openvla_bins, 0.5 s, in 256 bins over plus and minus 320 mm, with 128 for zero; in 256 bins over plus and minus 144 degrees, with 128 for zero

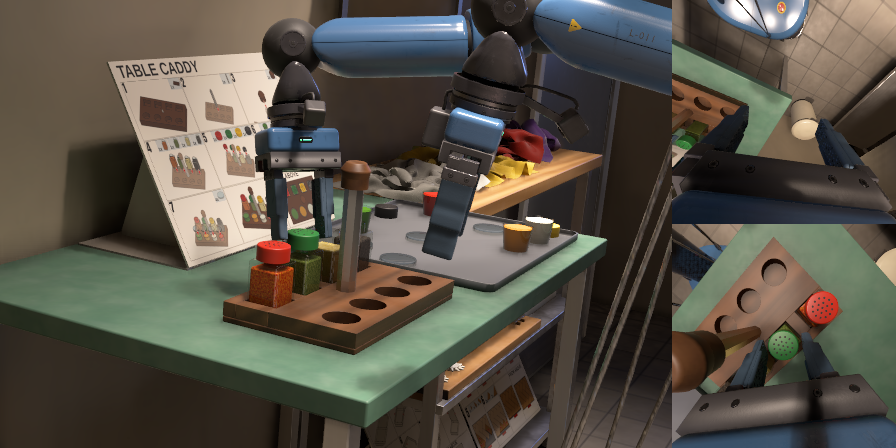R -42 7 1374, 5 100 -4, -89 3 -45, 49. L 107 8 1092, -25 94 25, -20 20 -96, 94. Base. Camera 422, 8 -97 -23

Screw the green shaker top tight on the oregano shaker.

128 128 128 129 114 125 130 128 128 128 128 128 128 255 128 128 128
